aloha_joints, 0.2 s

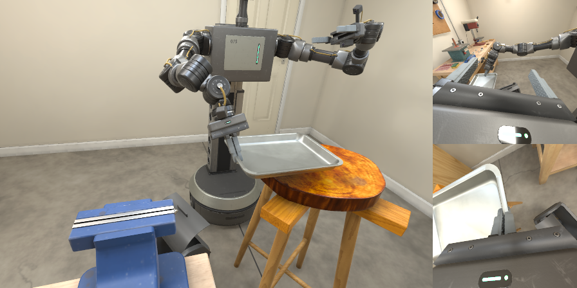R joints 71 22 -41 51 -70 -35 -83, 779 -244 926, 52 22 -83, 0 -97 -26, 3. L joints 72 54 -39 108 -42 36 -112, 515 169 1259, 9 -99 -7, -94 -6 -34, 110. Torso joints 702. Camera 1298 -463 1264, -85 25 -47, 25 97 5
[1.259, 0.941, -0.673, 1.893, -0.739, 0.620, -1.951, 1.00, 1.238, 0.384, -0.715, 0.896, -1.224, -0.609, -1.448, 0.02, 0.702]

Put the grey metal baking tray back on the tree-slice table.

[1.257, 0.942, -0.672, 1.895, -0.738, 0.620, -1.951, 1.00, 1.228, 0.302, -0.739, 0.908, -1.189, -0.645, -1.390, 0.00, 0.702]
